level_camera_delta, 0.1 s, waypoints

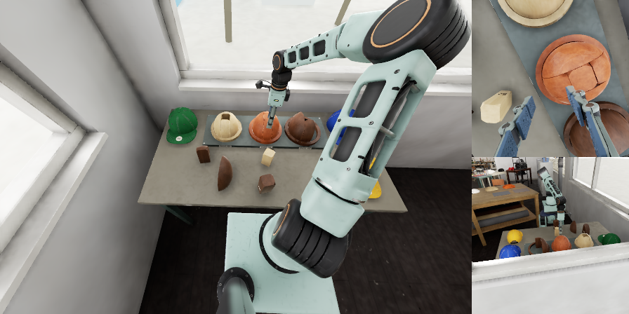R 169 560 570, 0 100 1, 20 -1 98, 59. Base. Camera 731, 0 85 53, 100 0 0

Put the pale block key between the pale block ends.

R501508435499517501500 B500500500
